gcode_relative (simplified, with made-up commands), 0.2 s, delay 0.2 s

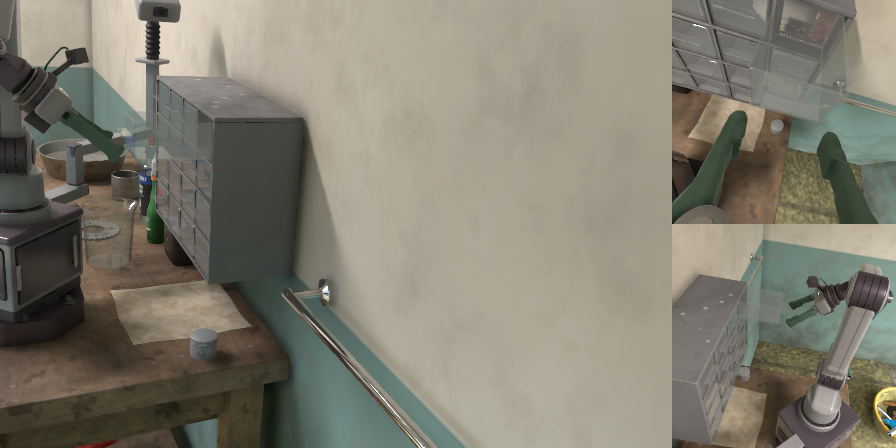R 244 -63 407, 54 55 -64, 72 -69 0, 76. Camera 903 -987 703, -26 90 -34, 95 31 10

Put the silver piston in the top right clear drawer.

G91 G1 X11.4 Y1.2 Z-46.4 A1.9 B-0.8 C4.0 S75.9
